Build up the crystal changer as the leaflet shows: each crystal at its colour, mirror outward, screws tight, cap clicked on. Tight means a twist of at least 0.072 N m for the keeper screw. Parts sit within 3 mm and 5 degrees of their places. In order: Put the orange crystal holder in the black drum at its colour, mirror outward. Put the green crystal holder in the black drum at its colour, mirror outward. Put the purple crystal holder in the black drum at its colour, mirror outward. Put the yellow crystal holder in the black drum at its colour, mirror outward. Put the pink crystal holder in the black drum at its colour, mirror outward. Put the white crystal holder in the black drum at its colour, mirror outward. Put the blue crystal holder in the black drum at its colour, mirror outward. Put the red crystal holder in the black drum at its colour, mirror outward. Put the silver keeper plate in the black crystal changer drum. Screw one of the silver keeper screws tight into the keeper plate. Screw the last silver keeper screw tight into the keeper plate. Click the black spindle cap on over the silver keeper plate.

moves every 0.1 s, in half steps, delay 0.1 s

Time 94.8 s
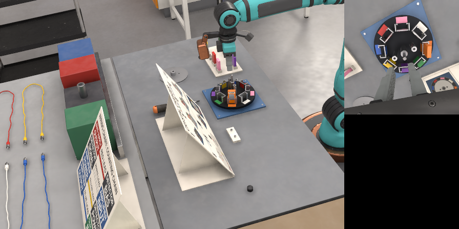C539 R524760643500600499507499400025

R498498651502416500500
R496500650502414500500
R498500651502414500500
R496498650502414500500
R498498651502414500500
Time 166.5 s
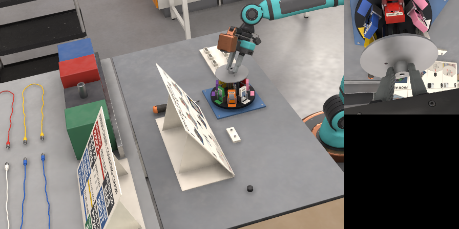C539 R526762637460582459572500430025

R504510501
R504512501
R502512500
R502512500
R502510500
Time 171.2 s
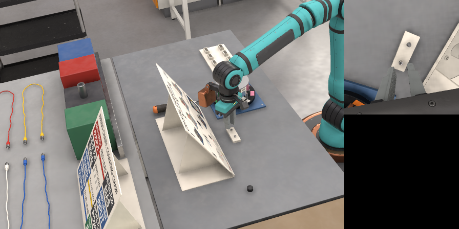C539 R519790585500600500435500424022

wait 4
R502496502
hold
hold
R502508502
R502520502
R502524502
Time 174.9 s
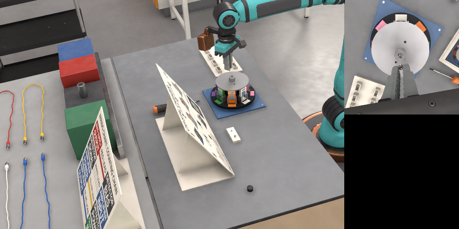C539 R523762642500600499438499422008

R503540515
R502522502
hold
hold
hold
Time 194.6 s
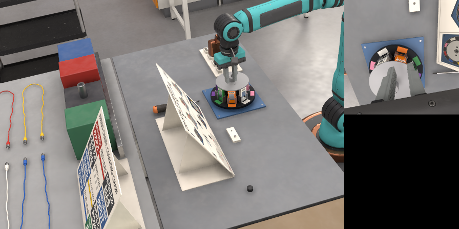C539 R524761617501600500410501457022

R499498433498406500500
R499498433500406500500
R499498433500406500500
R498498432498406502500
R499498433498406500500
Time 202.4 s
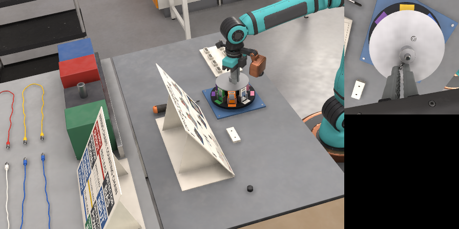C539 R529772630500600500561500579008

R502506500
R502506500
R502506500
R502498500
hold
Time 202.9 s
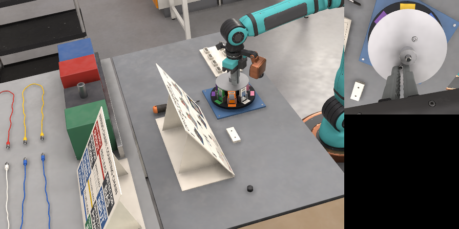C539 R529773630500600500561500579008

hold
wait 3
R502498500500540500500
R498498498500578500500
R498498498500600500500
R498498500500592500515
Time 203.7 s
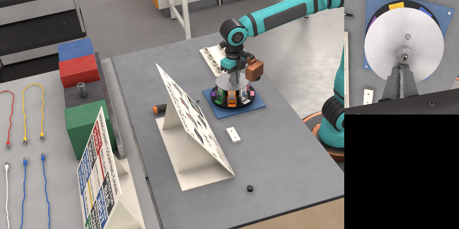C539 R529773630500600500582500557008

R498498500500562500504
R502498500
R508500500
R516500503
R514500513
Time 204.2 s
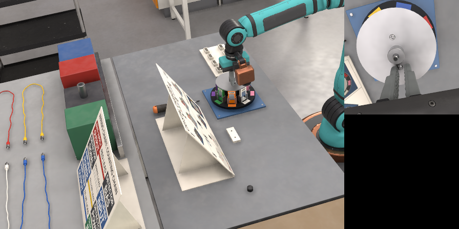C539 R529773630500600500597500525013

R507500524
R497500526
R486500520
R482500500
R483500482
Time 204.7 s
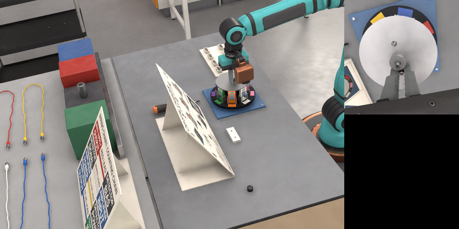C539 R528774632500600499597501526011

R497500473
R509500467
R519500479
R523498499
R518496522
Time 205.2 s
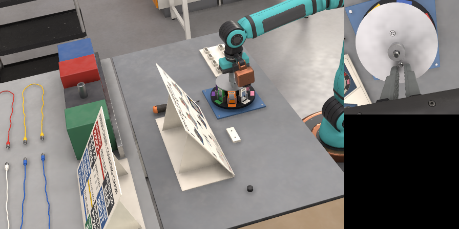C539 R529774628501600501597499525012

R505496534
R492496537
R483496525
R482496500
R483498482
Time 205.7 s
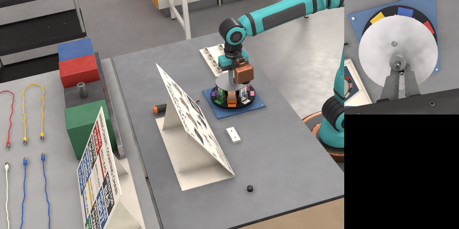C539 R527774632500600499597500526012

R497498473
R509498467
R519498479
R523498499
R518498522
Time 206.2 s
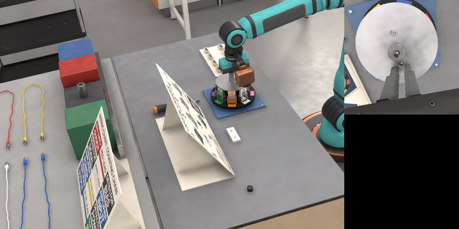C539 R529774628501600501597499526012

R505496534
R493496535
R483496525
R482496500
R483498482
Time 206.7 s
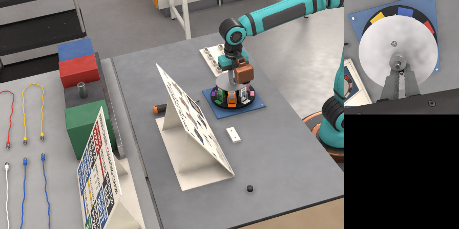C539 R527774632500600499597500526012

R497500473
R509500467
R519500479
R523498499
R518498522
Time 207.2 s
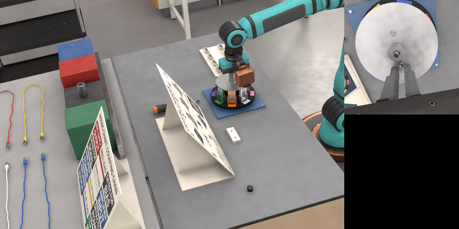C539 R529774628501600501597499526012

R507498534
R493498535
R483498525
R481498502
R484498480
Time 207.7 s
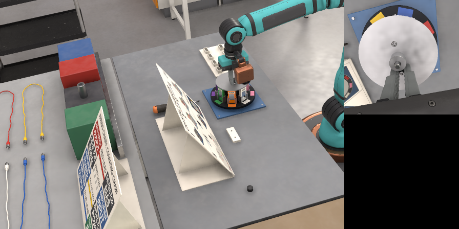C539 R528774632500600499597500526011

R498498471
R509498467
R519498479
R523498499
R518498522
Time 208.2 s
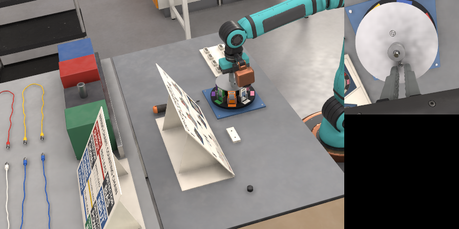C539 R529774628501600501597499526012

R507498534
R492498537
R482498527
R481498502
R484500480
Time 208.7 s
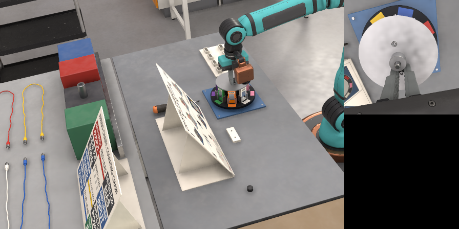C539 R528774632500600499597501526012

R498500471
R509500467
R519500479
R523500499
R518500520
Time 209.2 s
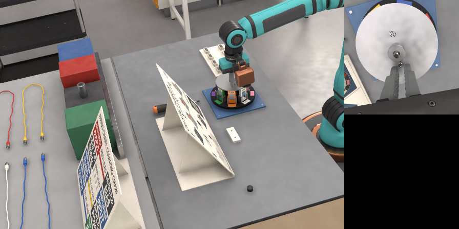C539 R529774628501600501597499525012

R508498532
R493498535
R483498525
R481500502
R484500480
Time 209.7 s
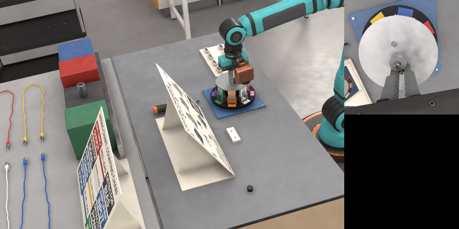C539 R528774632500600499597500526012

R498500471
R509500467
R519500479
R523500499
R518500520
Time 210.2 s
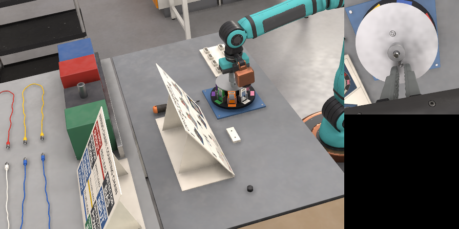C539 R529774628501600501597499525012

R508498532
R498498528
R492500519
R494500509
hold
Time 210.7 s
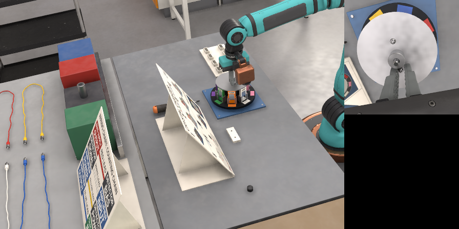C539 R528774632500600499597501526012

hold
hold
hold
R491498494
R485498485
R495498476
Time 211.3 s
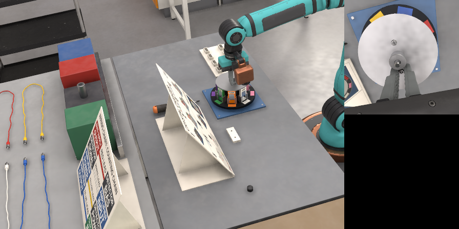C539 R528774632500600500597500526012

R508498471
R519498479
R523498497
R518498520
R505498534
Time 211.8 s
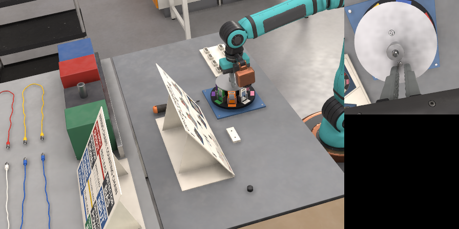C539 R529774628501600501597499526012

R490498537
R479498532
R480498510
R484498480
R498498471
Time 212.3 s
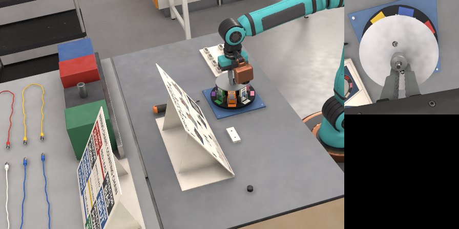C539 R527774632500600499597500526013

R509498467
R519498479
R523498497
R519498518
R508498532
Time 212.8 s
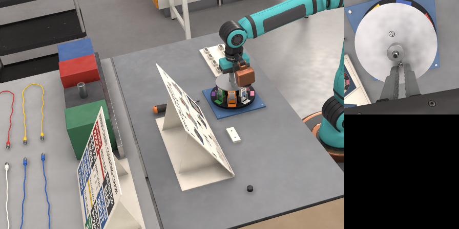C539 R529774629501600501597499526012

R493498535
R482498527
R481498504
R484498480
R498498471
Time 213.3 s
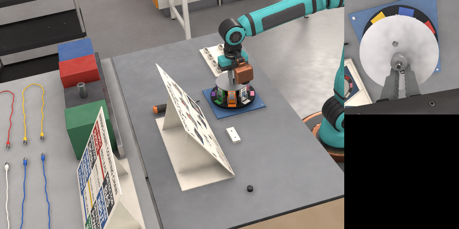C539 R527774632500600499597500526013

R509498467
R519500479
R523498497
R519498518
R508498532
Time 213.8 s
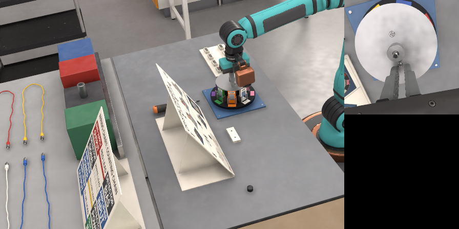C539 R529774629501600501597499526012

R493498533
R483498525
R481498504
R484500480
R498500471
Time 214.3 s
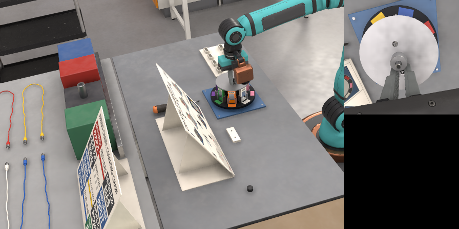C539 R527774632500600500597500526013

R509500465
R519500479
R523500497
R519500518
R508498532
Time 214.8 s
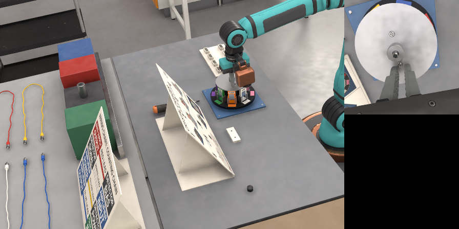C539 R529774629501600501597499526012

R493498533
R482498527
R481498502
R483498482502500498500
R500498480502490500500
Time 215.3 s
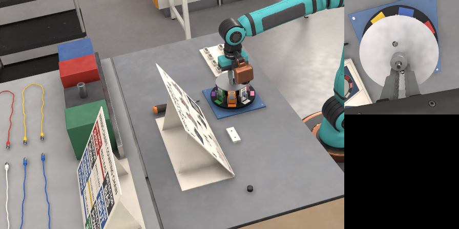C539 R527774632500600499597500526013

R512498480500474502500
R515498489498444502500
R511498498498418502500
R507498506498412502500
R503498505500426502488
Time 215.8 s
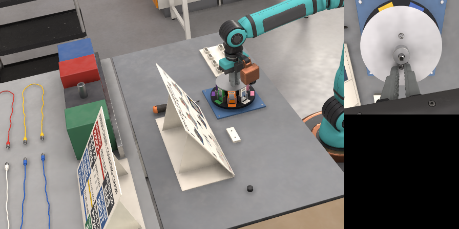C539 R529774630500600500584499553012

R504498503500456500500
hold
hold
R500498500500500500500
hold
hold
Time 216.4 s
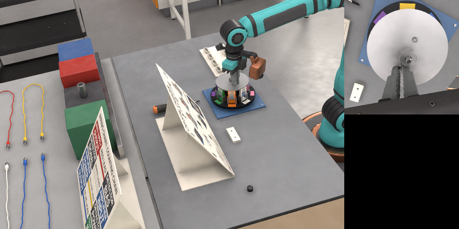C539 R529774630500600500561500579008

R500498500500510500500
R500498500500520502500
R500498500500528502500
R500498500500528502500
R502498500500490500500
hold
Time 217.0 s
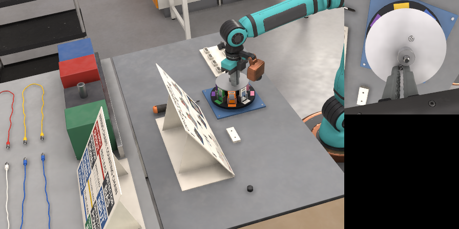C539 R529774630500600500572500570008

hold
R502498500500498500500
hold
R502496500500518500500
R500496500500548500500
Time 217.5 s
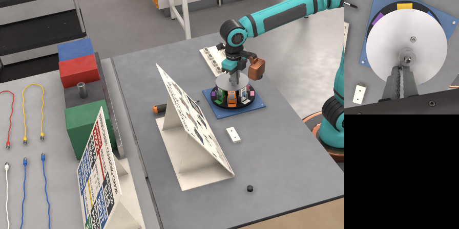C539 R529774630500600500565500576008

R500494500500576500500
R498494500500590500500
R498494500500592502500
R498494500500592502500
R498494500500592502500
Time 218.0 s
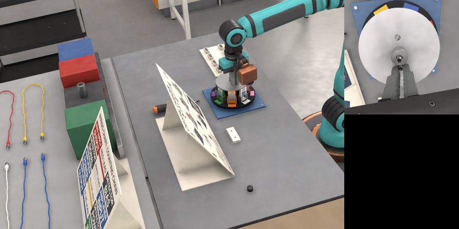C539 R528774630501600500595499531008

R498496500500592502500
R500496500500580502500
R500496500500556502500
R502496500500532500514
R502496502500514500507
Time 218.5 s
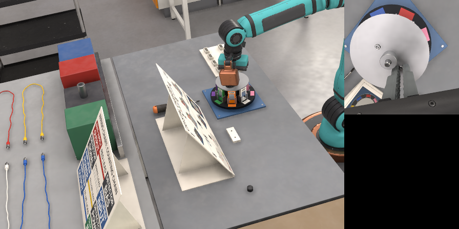C539 R528774630500600500595500467008

hold
hold
R502498500
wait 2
R502482500
R502466498
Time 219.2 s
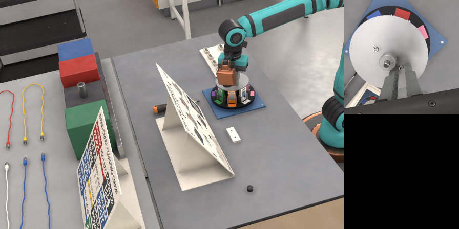C539 R528774630500600500592500462015

R502454492
R502458480
R504470452
R504484419498502502500
R505494387493504503500
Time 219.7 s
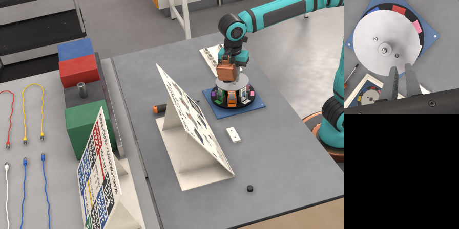C539 R528766625500600500592500462015

R505496366489506504526
R503498356484508507500
R504498352480510508500
R504498352476510509500
R504496352475510511500
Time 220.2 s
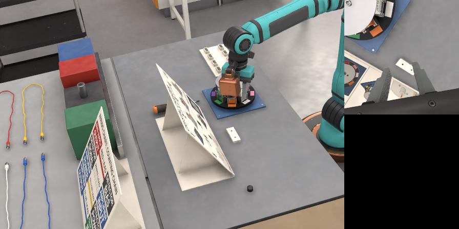C539 R528765594495599491590500456041

R502496351475512513500
R502496351475512513500
R502496351475512513500
R501496353475512513500
R501494353474512515500
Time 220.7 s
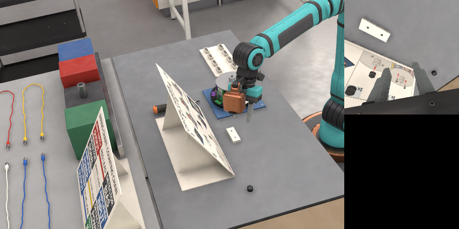C539 R528765559484595474586500448041

R501496355474512515500
R501494355476512516500
R502498360478510516500
R502512372481508512500
R502530390483508511500
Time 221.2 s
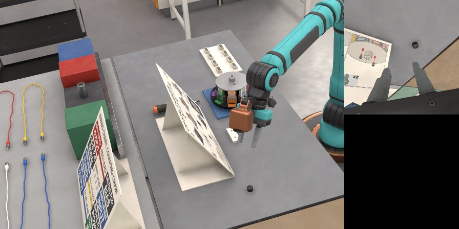C539 R528765526471587461581500441041

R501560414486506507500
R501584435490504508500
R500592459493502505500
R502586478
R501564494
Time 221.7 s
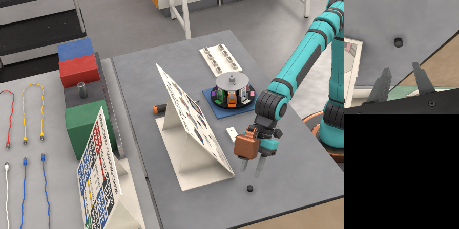C539 R528781509465582456578500438041

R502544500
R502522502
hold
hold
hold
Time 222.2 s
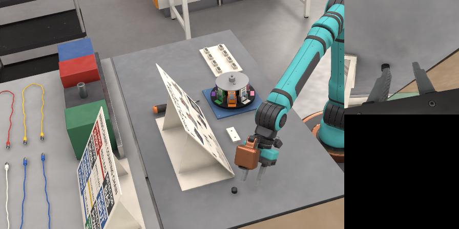C539 R528789509465582455578500438041

hold
hold
R490490500497508504500
R478484500495516505500
R459482500492532509500
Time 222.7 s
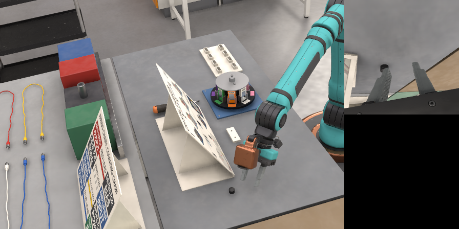C539 R527789509463581455577500436041

R447486501490542510500
R441492500491540513500
R445496501492530511500
R457504501496518507500
R471510500
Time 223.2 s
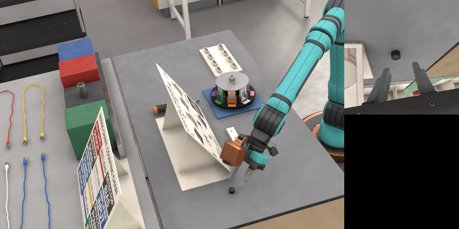C539 R515787509447576462557500418041

R485508501
hold
hold
hold
hold
R504510501
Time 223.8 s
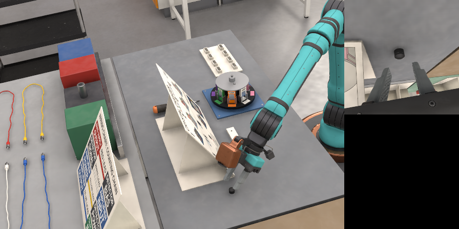C539 R512789509445575464555500417041

R504522501
R504530501
R502526502
R502520502
R502514502
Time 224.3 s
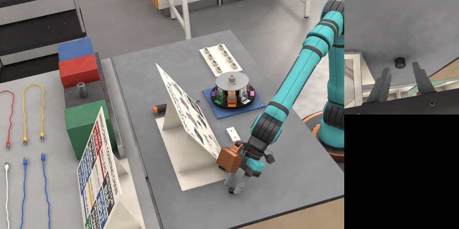C539 R512794509445575464556500417041

hold
R502500500500500500460
hold
hold
R502498502
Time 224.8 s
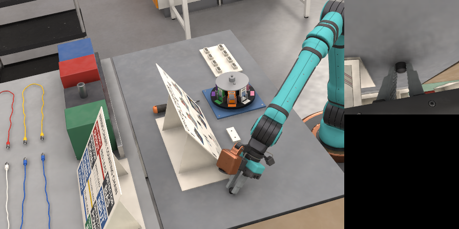C539 R512796508445575464555500417019

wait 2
R502480502
R502458502
R503420507
R504394511
R505370526500502500500
